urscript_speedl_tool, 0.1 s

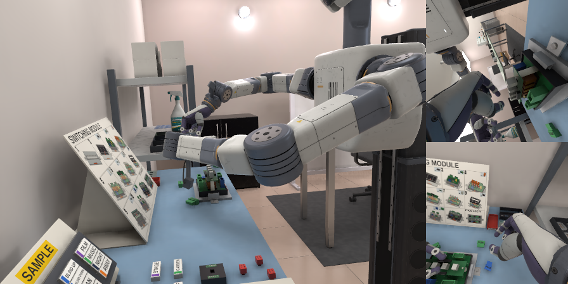R -92 187 1155, -8 86 -50, -99 0 14, 10, tips 15 29 124, 15 65 126, 6 44 75, -10 40 66, -22 39 60. L -28 239 1019, -13 39 91, -99 4 -16, 4, tips 15 -33 124, 16 -60 125, 6 -44 74, -10 -40 66, -21 -39 59. Base. Camera 351, -1 18 98, 100 6 0

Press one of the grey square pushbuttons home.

speedl(in_tool([0.000, 0.000, 0.000, 0.00, 0.00, 0.00]), a=5) # right
rq_move(227) # right
set_thumb([0.000, 0.000, 0.000]) # right
set_index([0.000, 0.000, 0.000]) # right
set_middle([0.000, 0.000, 0.000]) # right
set_ring([0.000, 0.000, 0.000]) # right
set_little([0.000, 0.000, 0.000]) # right
speedl(in_tool([-0.020, -0.008, 0.007, -0.54, 0.58, -0.67]), a=5) # left
rq_move(255) # left
set_thumb([0.000, -0.010, 0.000]) # left
set_index([0.002, 0.013, -0.001]) # left
set_middle([0.000, 0.000, 0.000]) # left
set_ring([0.000, 0.000, 0.000]) # left
set_little([0.000, 0.000, 0.000]) # left
set_base([0.000, 0.000, 0.00])
